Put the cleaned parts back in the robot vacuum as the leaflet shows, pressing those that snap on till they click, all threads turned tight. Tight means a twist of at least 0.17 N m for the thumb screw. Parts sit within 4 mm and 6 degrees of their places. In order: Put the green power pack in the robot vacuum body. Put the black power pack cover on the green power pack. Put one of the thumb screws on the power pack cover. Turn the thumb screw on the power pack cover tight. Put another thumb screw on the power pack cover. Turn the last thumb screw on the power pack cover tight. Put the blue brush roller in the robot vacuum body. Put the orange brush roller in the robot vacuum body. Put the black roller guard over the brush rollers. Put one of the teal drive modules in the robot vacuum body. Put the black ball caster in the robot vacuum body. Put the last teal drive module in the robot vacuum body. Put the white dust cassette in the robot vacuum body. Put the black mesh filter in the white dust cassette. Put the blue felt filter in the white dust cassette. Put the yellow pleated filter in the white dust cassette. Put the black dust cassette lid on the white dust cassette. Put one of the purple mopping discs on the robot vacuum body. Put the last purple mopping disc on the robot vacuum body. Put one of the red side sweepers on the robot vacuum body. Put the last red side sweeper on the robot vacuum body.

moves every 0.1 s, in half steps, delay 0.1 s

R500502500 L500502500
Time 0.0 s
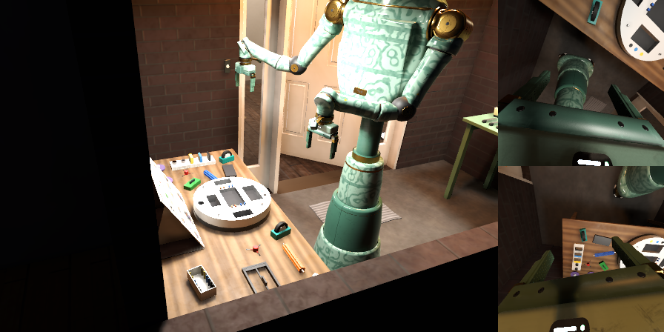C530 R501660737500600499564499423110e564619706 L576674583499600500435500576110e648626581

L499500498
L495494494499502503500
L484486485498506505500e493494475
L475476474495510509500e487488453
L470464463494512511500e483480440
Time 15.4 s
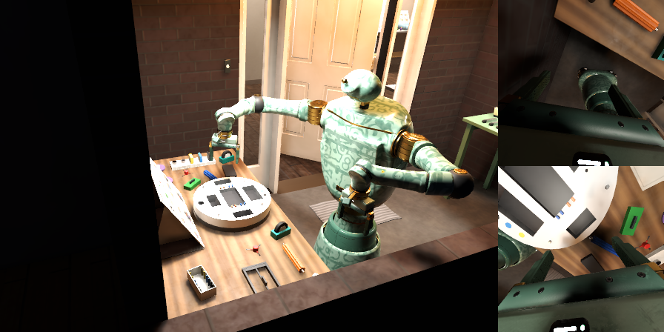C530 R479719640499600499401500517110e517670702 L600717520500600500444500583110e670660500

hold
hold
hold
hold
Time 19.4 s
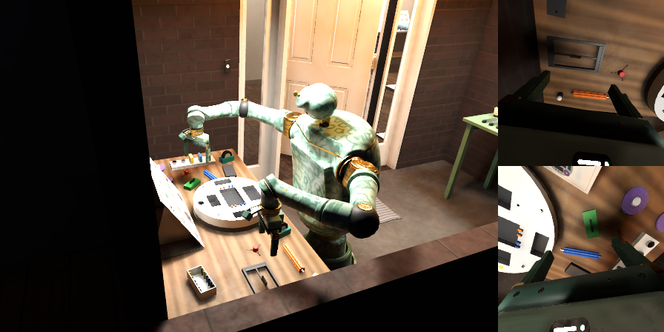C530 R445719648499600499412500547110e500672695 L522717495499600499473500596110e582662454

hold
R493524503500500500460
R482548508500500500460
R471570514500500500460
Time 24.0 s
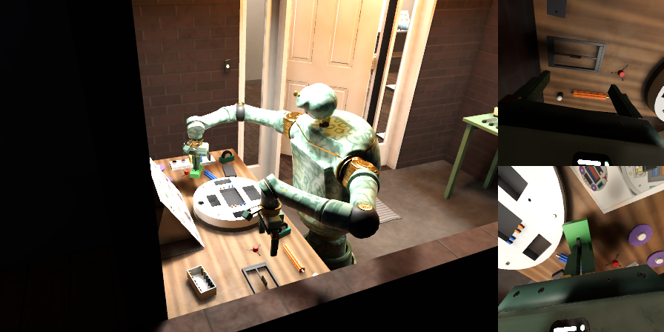C530 R449727632499600501400499508005e494675687 L522717495499600499473501596110e582662454

R558496393499470498500
R558498393498468501500
R554502402498468501500
R548506414499470498500
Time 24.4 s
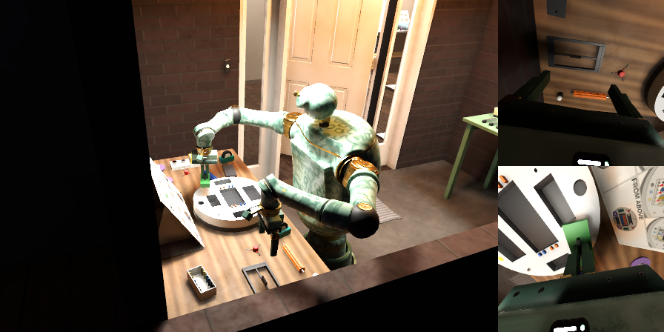C530 R461726609499600500401500484005e487675675 L522717495499600499473501596110e582662454

R538518431499470498500
R527528450500474500500
R516532473498484501500
R507528490498492501500
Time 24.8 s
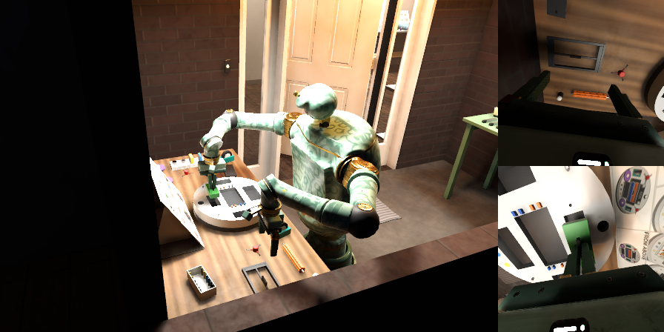C530 R468730596500600501406500465005e484678666 L522717495499600499473501596110e582662454

R502518499
hold
hold
hold
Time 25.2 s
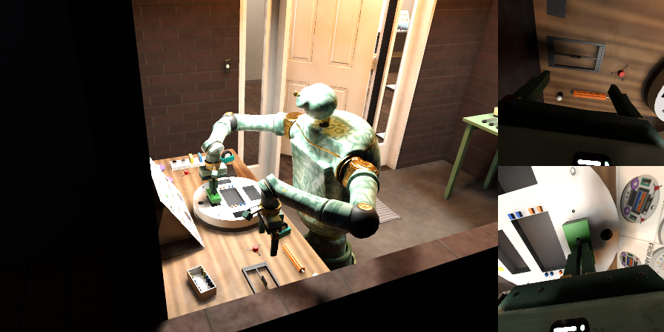C530 R468733595500600500407500463005e484679666 L522717495499600499473500596110e582662454

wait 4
R502514504502500499500
R501528506
R500526504
R501518502
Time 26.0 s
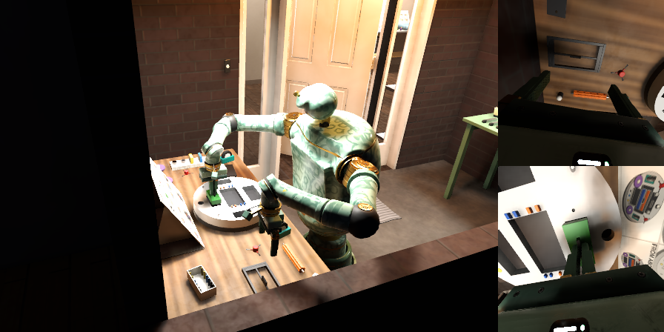C530 R468737596500600501407501463005e484681667 L522717495499600499473500596110e582662454

R503516501500502500500
R503518501
R502512499
hold
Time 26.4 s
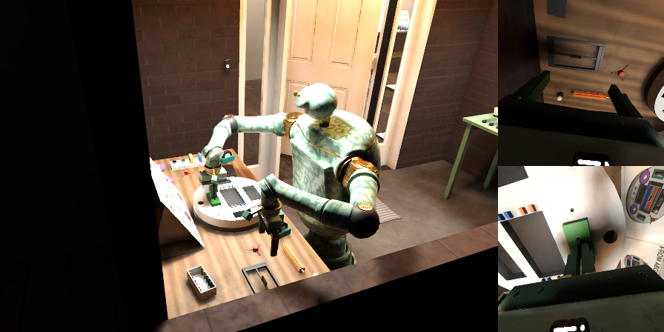C530 R468740596500600501407501464005e484682667 L522717495499600499473500596110e582662454

hold
R501500502
hold
hold
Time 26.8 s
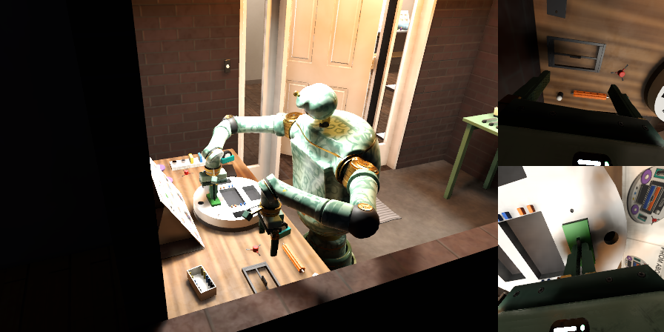C530 R468740596500600501407501464005e484682667 L522717495499600499473500596110e582662454

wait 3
R501514502
R501528502
R500530500
R500526500
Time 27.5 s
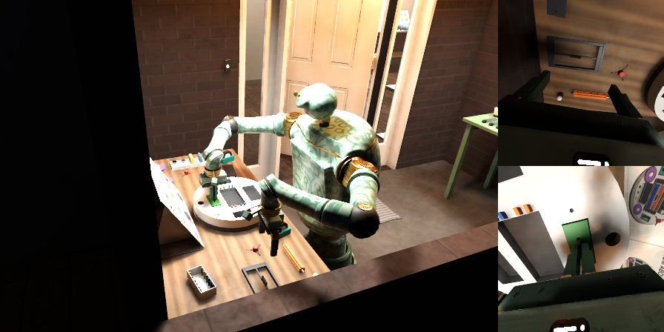C530 R468744596501600501407501464005e485685666 L522717495499600499473500596110e582662454

R500518500
R501512502
hold
hold
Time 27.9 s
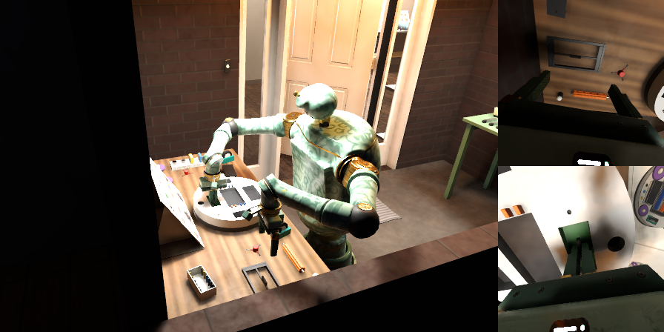C530 R468747596500600501407501464005e485686666 L522717495499600499473500596110e582662454

R501502502502500499512
hold
R502502499
hold
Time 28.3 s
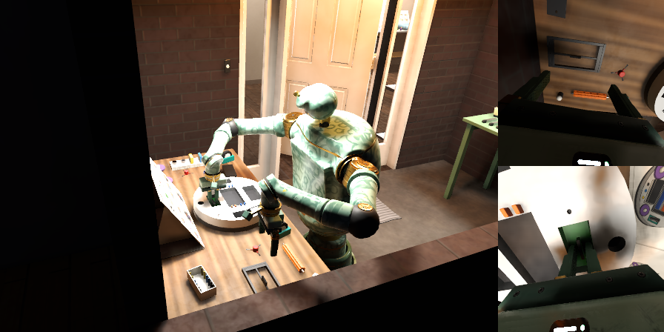C530 R468747597501600501407501464017e485686666 L522717495499600499473500596110e582662454

hold
hold
R501482502 L487512486500500500460
R501460502 L470526470500498500460
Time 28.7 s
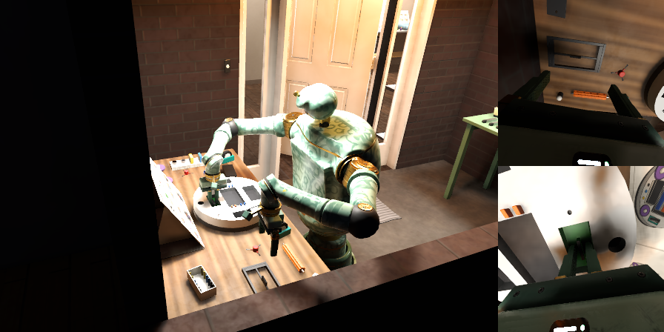C530 R468747596501600501407501464017e485685666 L521717495499600499473500596110e581662454

R502438504498496501500 L456540452500498500460
R506424513500490500500 L443548440500498500460
R518416538500470500500 L433554432500498500460
R526416561500452500500 L428560426500498500482
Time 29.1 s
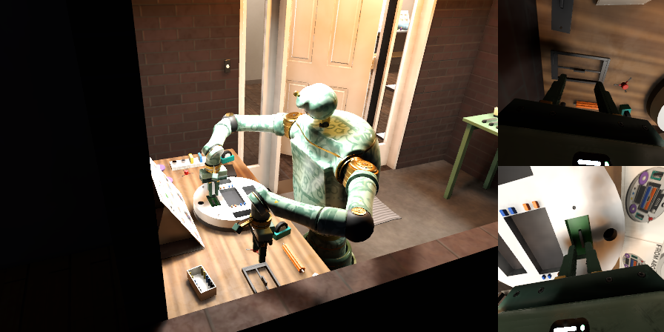C530 R469733599500600501409500458017e485676671 L511726484500600500472500596028e576668456

R528430564500454500500 L428560426
R524448551499464498500 L428560426499498503500
R514472529501478497500 L432562430499496503500
L443562439
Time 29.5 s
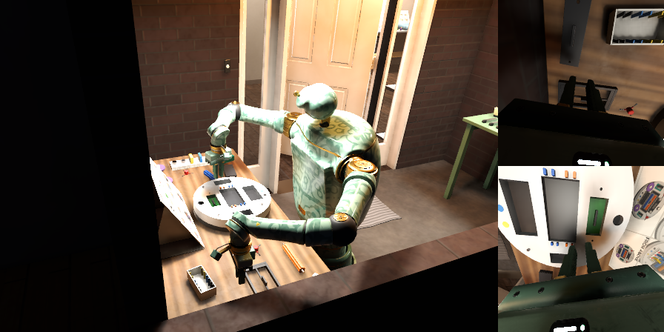C530 R474719610500600499426500433017e490669681 L495739468501600501470500595021e565676461

L456558452
L470554468496498502500
L483544483
L493534494499498503500
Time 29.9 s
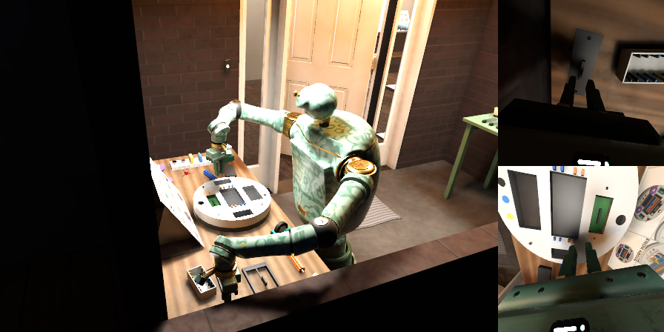C530 R474718611501600500427501432017e490669681 L487750459501600500468500595021e557683467

L497518499
L502508499
hold
hold
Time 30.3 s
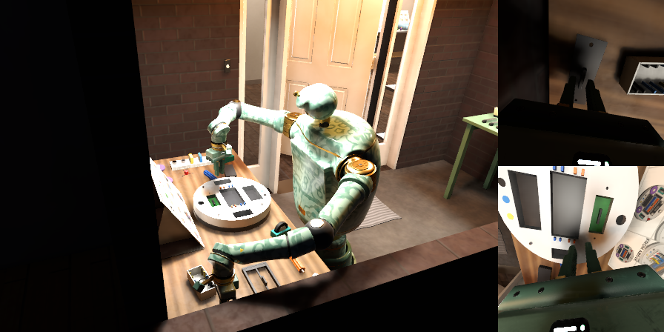C530 R474718611501600500427501432017e490669681 L486754459500600500468500595021e557684467

hold
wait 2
L496510502
L494518501500502500500
L496520502
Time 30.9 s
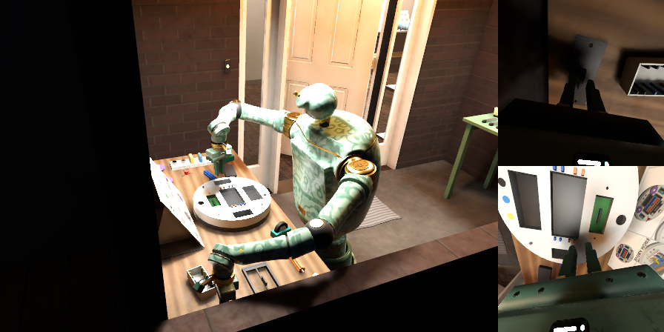C530 R474718611501600500427501432017e490669681 L485756459500600500468500595021e556685468

L500518500
hold
hold
hold
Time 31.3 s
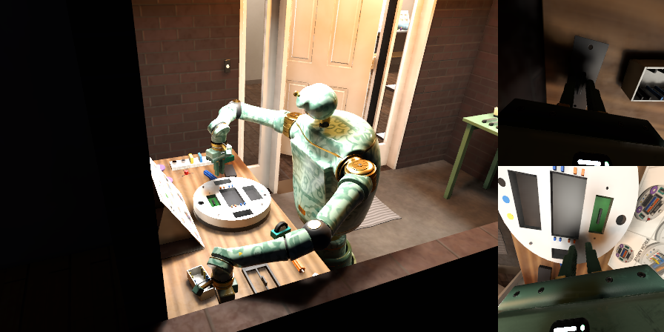C530 R474718611501600500427501432017e490669681 L485758459500600500469500595021e555686469

hold
L501502502500500500479
hold
hold
hold
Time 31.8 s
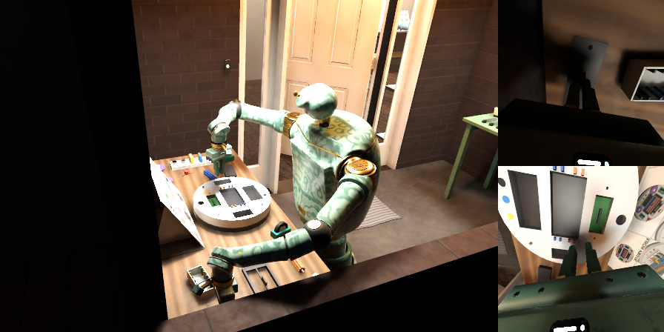C530 R474718611501600500427501432017e490669681 L485758459500600500469500595007e555686469

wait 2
L500488500
L500470500
L500452500
L501440502
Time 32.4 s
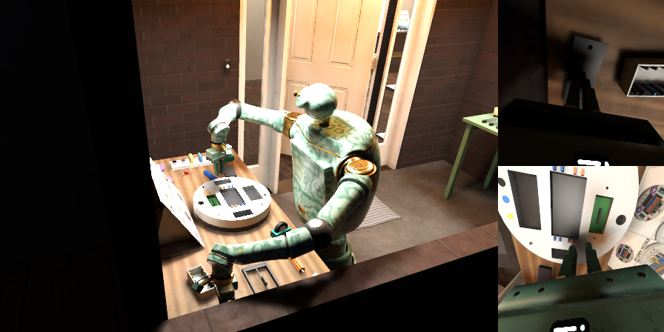C530 R474718611501600500427501432017e490669681 L485752459500600500469500595007e556684467

L500426509500508500500
L499418522500520500500e502452490
L498428556500536500500
L496444590499552498500
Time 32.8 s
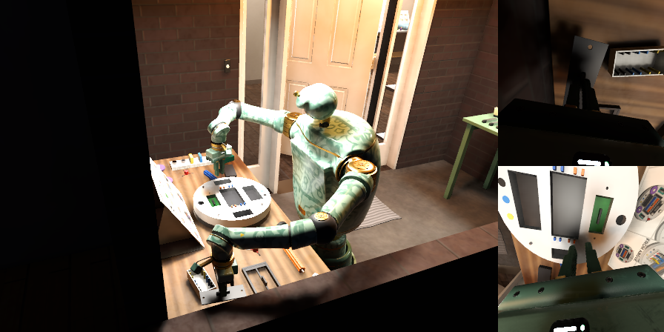C530 R474718611501600500427501432017e490669681 L485736465499600500483500599007e558675465

L493470613501560497500
L491490623502562499500
L493502627502562499500
L495502626502562499500
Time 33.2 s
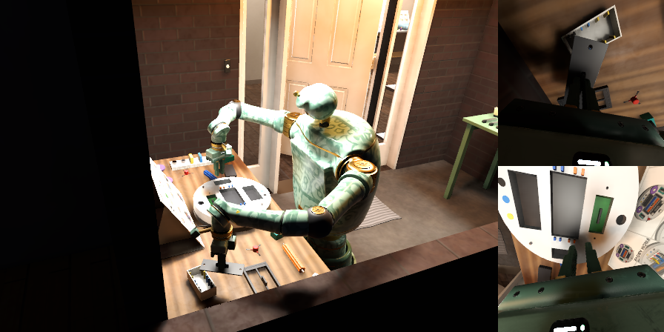C530 R474718611501600500427501432017e490669681 L483732490500600499528501596007e553674469

L493500627502562499500
L492500625500560500500
L494502624500560500500
L494502624502560499500
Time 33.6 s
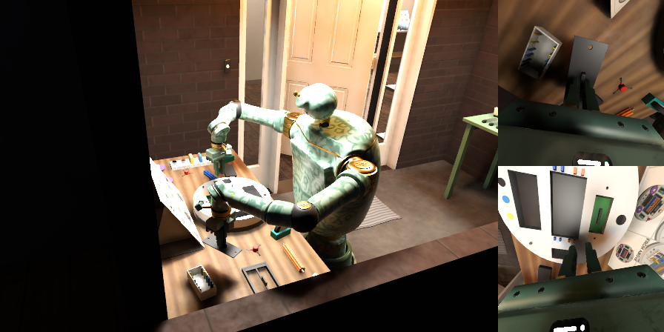C530 R474718611501600500427501432017e490669681 L481732516500600499567500574007e543675479

L495502626502562499500
L494502624501560502500
L494502624501560502500
L493502618500558500500
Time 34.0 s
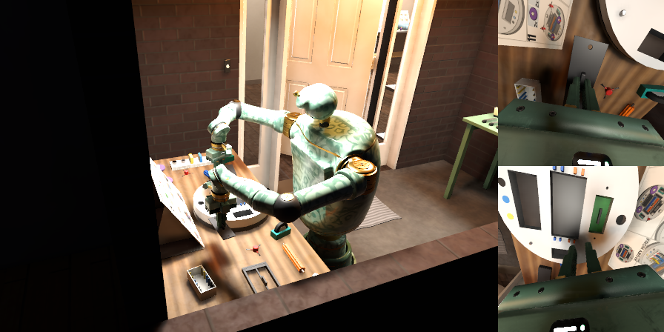C530 R474718611501600500427501432017e490669681 L480732543500600499593500537007e533678494

L495504602500546500500
L497506574503530501500
L499504540503516501500
L501502513501506502500
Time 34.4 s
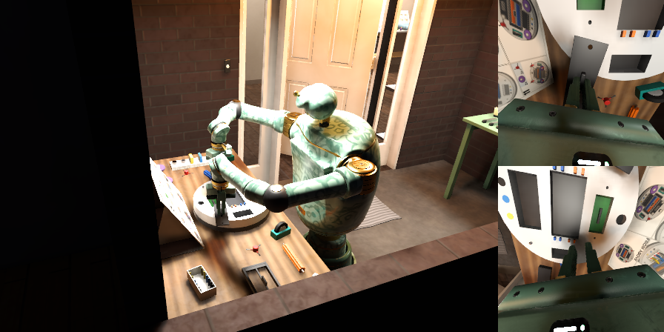C530 R474718611501600500427501432017e490669681 L479732560501600500599499512007e528679507

hold
hold
hold
B500496502
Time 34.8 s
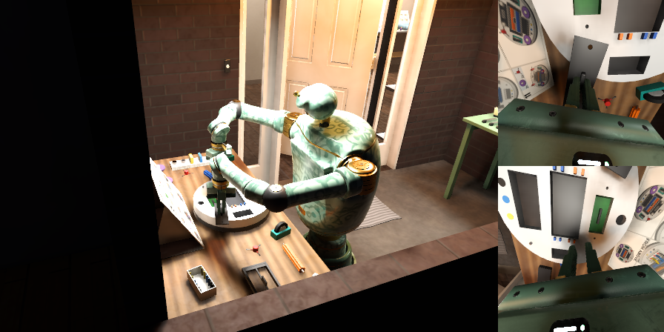C530 R474718611501600500427501432017e490669681 L479732560500600500599500511007e528679507

B498489506
B497481510
B496473514
B495466518
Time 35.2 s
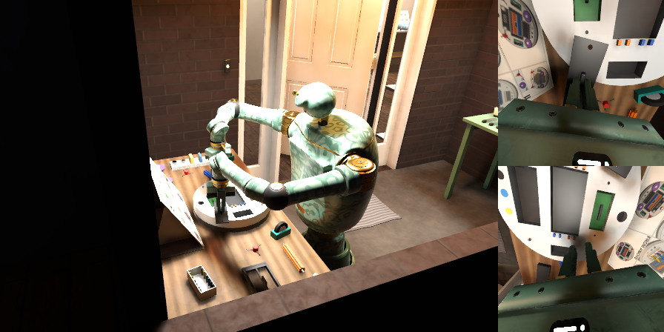C530 R472718615501600501429501430017e486669686 L478732564500600500599500514007e528679512

R501502502 B494460522
B494456524
B494452526
B493450527
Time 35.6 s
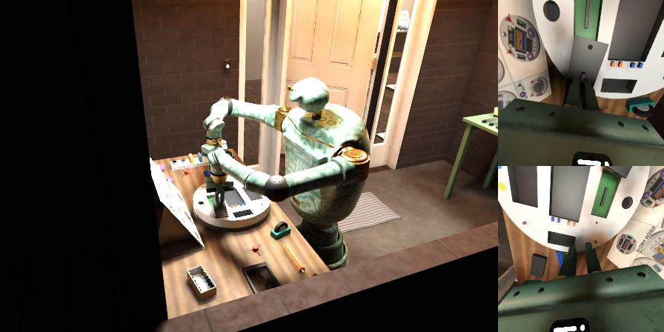C530 R466718624501600501434501425017e475669696 L476732574500600500598500521007e530679525

B493448528
B493448527
B493450526
L500502500 B494453525
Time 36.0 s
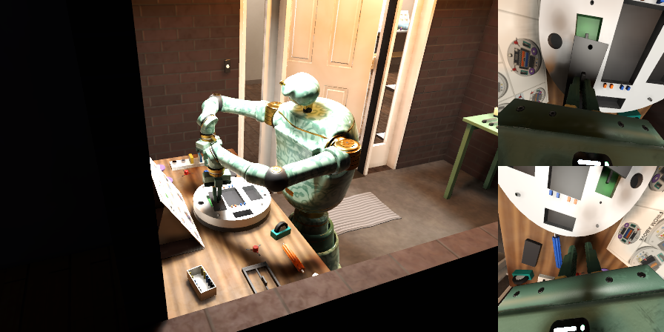C530 R459718635501600500440501420017e462669707 L472732585500600500596500529007e530679541

B494457523
B494462520
B495469517
B497477513
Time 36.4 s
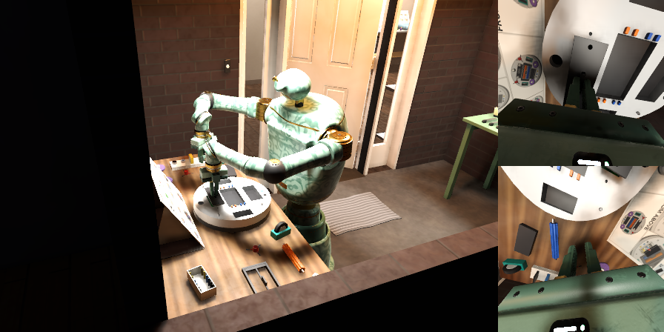C530 R452718642501600500445501416017e451669714 L469732594500600500594500535007e529679553

B498484508
B499492504
hold
hold
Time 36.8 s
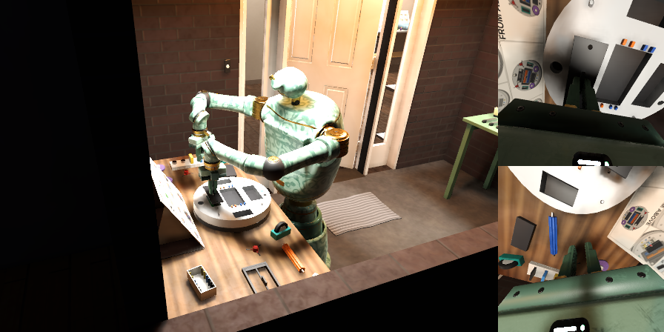C530 R450718644501600500447501415017e448669716 L468733595500600500593500536007e529679556

hold
hold
L502510504
L503520507
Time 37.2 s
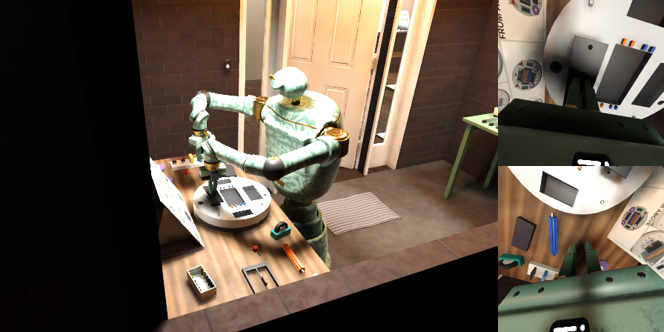C530 R451718644501600501447501415017e448669716 L468733596500600500593500536007e529680556

L503526505
L501526502
L502518499
hold
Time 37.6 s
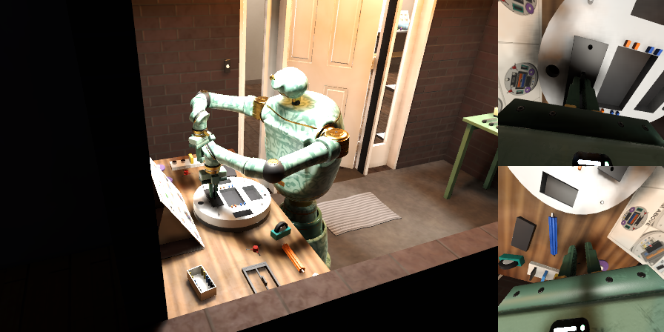C530 R451718644501600501447501415017e448669716 L468738596500600500593500536007e529683557

L501502502
hold
hold
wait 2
L500506500
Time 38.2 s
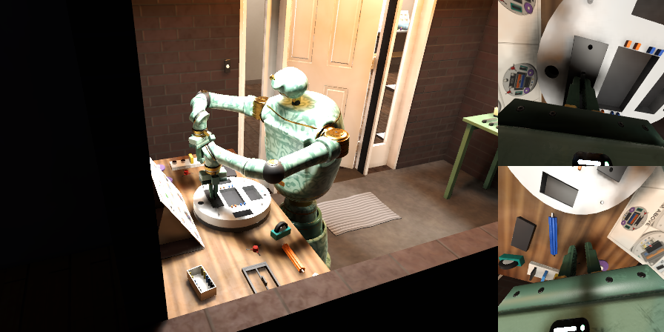C530 R451718643501600501447501415017e448669716 L468738596500600500593500536007e529683557

L500510500
L501512502
L501512502
L501510502
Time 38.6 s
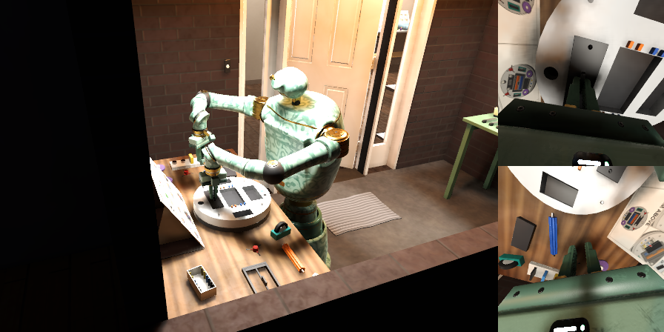C530 R451718643501600501447501415017e448669716 L468740596500600500593500536007e529684557

L500508500
hold
hold
hold
L503502501500500500517
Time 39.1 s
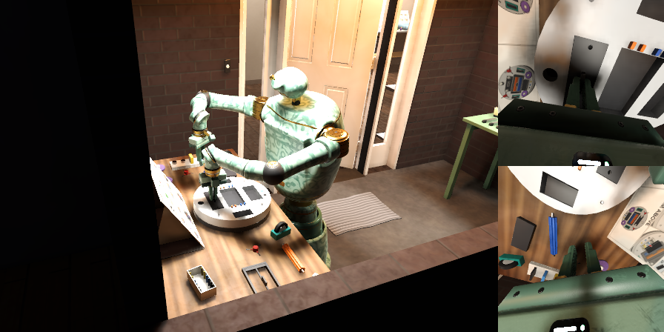C530 R451718643501600501447501415017e448669716 L468741596500600500593500536007e529685557

hold
hold
L500500500
hold
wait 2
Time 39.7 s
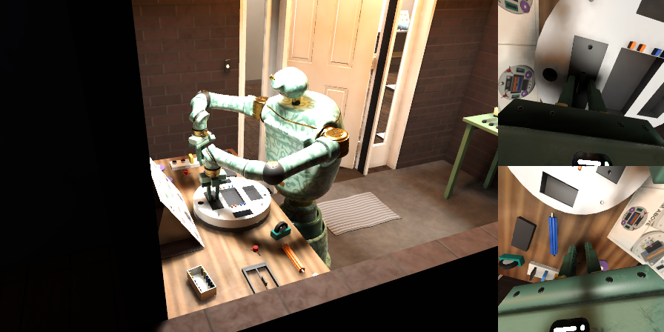C530 R451718644501600501447501415017e448669716 L468741596500600500593500536024e529685557

R490506522500494500525 L500484500
R477514546500486500500 L505464497
R466520573500478500500 L521450484
R456524591500472500500 L539450464
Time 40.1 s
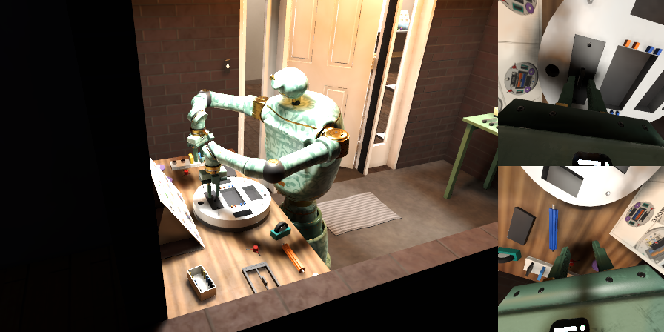C530 R446721652501600500455501411042e451669724 L469734595500600500593500536024e530680555

R449526603500470500500 L561460441
R447528609501470502500 L578470426
R445530610501470502500 L588478419
R445530610501470502500 L589482416
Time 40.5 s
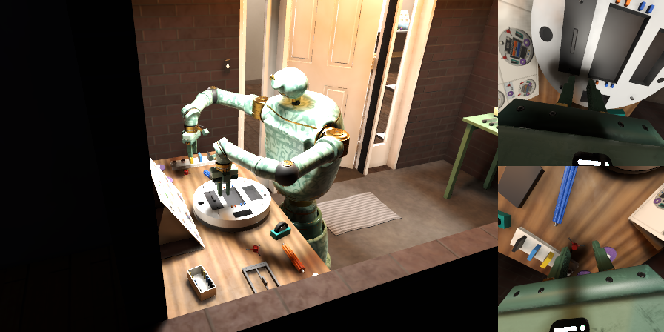C530 R434726675501600500476500403042e461671742 L484727581499600500593501536024e544675538

R444532612501470502500 L591484416
R447534609503472501500 L591484416
R451546598503472501500 L591484416
R459558581501470502500 L591484416e608496456
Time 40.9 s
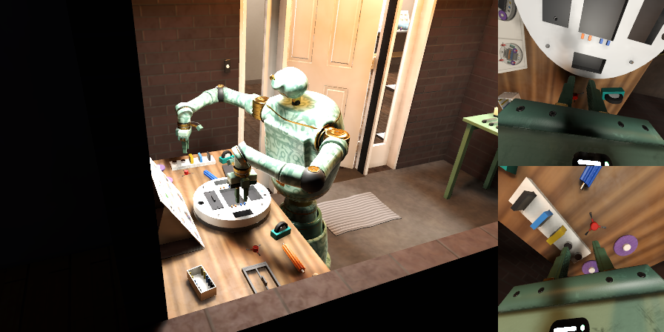C530 R423734697501600500498500400042e470672752 L504723563499600500593501536024e565673525

R474566552501474502500 L589484416
R486566526501480502500 L588486419
R495554509501488502500 L574488432
R499538503 L556492450
